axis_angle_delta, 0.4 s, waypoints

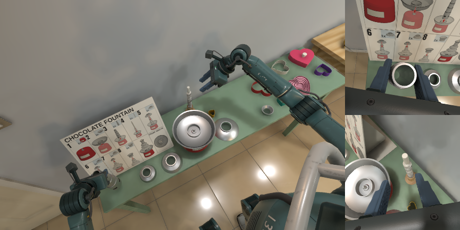R 638 -114 254, 31 57 -76, 87 -49 -1, 44. L 501 433 211, 56 -10 -82, -17 -99 0, 37. Base. Camera 183 171 918, 50 -13 -86, -44 -89 -13

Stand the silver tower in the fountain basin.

right position: 1.0 -0.9 0.7; rotation: 0.13 -0.20 0.97 2.1
left position: 1.1 -13.2 7.4; rotation: -0.02 0.00 -1.00 9.3; gripper: 0.0
base: 0.0 0.0 0.0
